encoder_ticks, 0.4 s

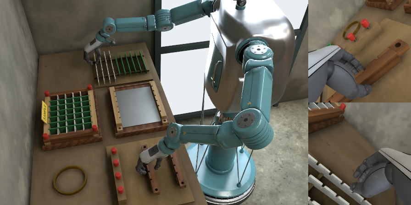R joints 63 20 -31 42 39 -55 -4, 696 -302 71, 0 0 -100, 99 13 0, 12, tips 15 33 124, 21 60 125, 4 60 125. L joints 90 74 -120 112 27 -42 83, 455 383 37, 0 0 -100, -99 -14 0, 33, tips 15 -23 124, 21 -71 125, 4 -71 125. Torso joints 320. Base. Camera 507 1091 1065, -7 -72 -69, -100 10 0
2766,2280,1697,2530,2492,1422,1999,12,15,33,124,21,60,125,4,60,125,3070,2889,679,3324,2355,1574,2988,33,15,-23,124,21,-71,125,4,-71,125,320,0,0,2048

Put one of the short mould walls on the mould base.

2766,2280,1697,2530,2492,1422,1999,12,15,32,124,21,60,125,4,60,125,3066,2887,680,3323,2351,1575,2992,25,15,-28,124,21,-67,125,4,-67,125,320,0,0,2048
